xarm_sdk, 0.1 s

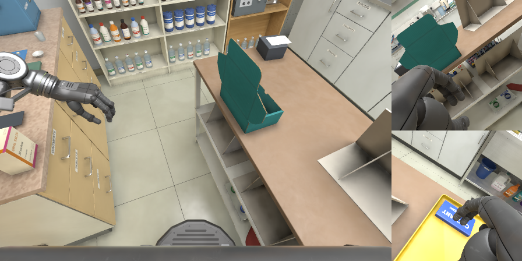R -92 -769 952, 18 9 -98, 42 -91 -1, 69, tips 15 5 124, 23 88 126, 6 89 125, -10 40 66, -21 39 59. L 407 278 1020, -9 -27 -96, -18 95 -26, 23, tips 15 -28 124, 24 -66 125, 7 -66 125, -10 -40 66, -21 -40 59. Base. Head 0 55. Camera 61 -1 1453, 57 0 -82, 0 -100 0
right.set_servo_cartesian([-92.2, -768.8, 952.1, -179.6, -11.6, 24.6])
right.set_gripper_position(607)
right.move_thumb(14.8, 5.0, 124.4)
right.move_index(23.4, 88.3, 125.7)
right.move_middle(6.3, 88.8, 125.3)
right.move_ring(-9.8, 40.1, 66.1)
right.move_little(-21.1, 38.9, 59.4)
left.set_servo_cartesian([406.8, 278.0, 1020.3, -165.1, -7.7, -171.3])
left.set_gripper_position(206)
left.move_thumb(15.0, -27.8, 124.1)
left.move_index(23.7, -66.1, 125.5)
left.move_middle(6.6, -66.1, 125.5)
left.move_ring(-9.8, -40.5, 65.8)
left.move_little(-21.4, -39.5, 59.4)
base.move(0.0, 0.0, 0.0)
head.move(0.0, 55.0)

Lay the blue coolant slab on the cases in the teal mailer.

right.set_servo_cartesian([-82.2, -832.9, 954.7, -179.9, -11.0, 20.1])
right.set_gripper_position(617)
right.move_thumb(14.8, 4.2, 124.3)
right.move_index(23.4, 89.2, 124.9)
right.move_middle(6.4, 88.8, 125.3)
right.move_ring(-9.9, 40.2, 66.3)
right.move_little(-20.9, 38.9, 59.4)
left.set_servo_cartesian([406.8, 278.1, 1020.2, -165.1, -7.7, -171.3])
left.set_gripper_position(202)
left.move_thumb(15.2, -27.9, 124.5)
left.move_index(23.7, -65.4, 125.0)
left.move_ring(-9.9, -40.5, 66.2)
left.move_little(-21.2, -39.5, 59.5)
base.move(-0.1, -0.1, 0.0)
